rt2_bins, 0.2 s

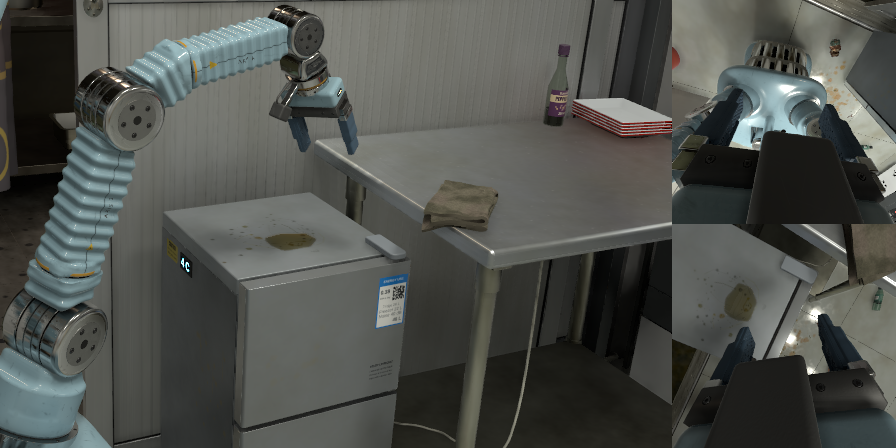R 83 -700 889, 10 -43 -90, -86 -49 14, 79. L 312 -12 903, 0 0 -100, 0 -100 0, 94. Camera -1225 285 1386, 74 -57 -37, -59 -80 7

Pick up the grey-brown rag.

0 111 95 121 119 118 104 52 128 128 128 128 128 128 0
